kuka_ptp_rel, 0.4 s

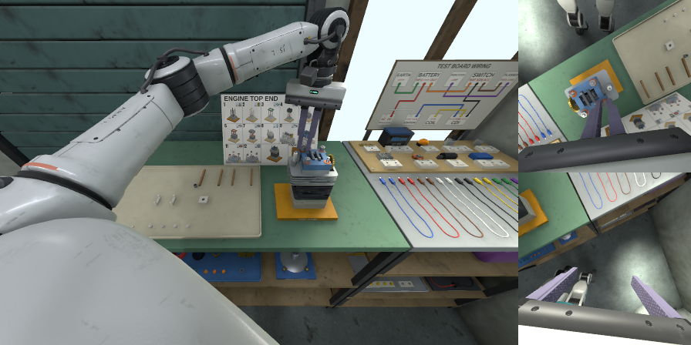R joints -28 129 46 102 -54 93 -142, 405 -303 298, 0 0 -100, 0 -100 0, 128. L joints 101 24 -83 63 -86 105 -126, 568 177 231, 0 -1 -100, -24 97 -1, 14. Torso joints 390. Base. Head 34 42. Camera 140 46 506, 62 42 -67, 56 -83 0

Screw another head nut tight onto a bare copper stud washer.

R: PTP_REL {A1 -0.05, A2 -0.01, A3 -0.02, A4 -0.06, A5 -0.02, A6 -0.01, A7 -0.06}
L: PTP_REL {A1 -0.39, A2 -0.27, A3 0.71, A4 -0.14, A5 -0.74, A6 0.33, A7 -34.51}
L: GRIP(0.3)
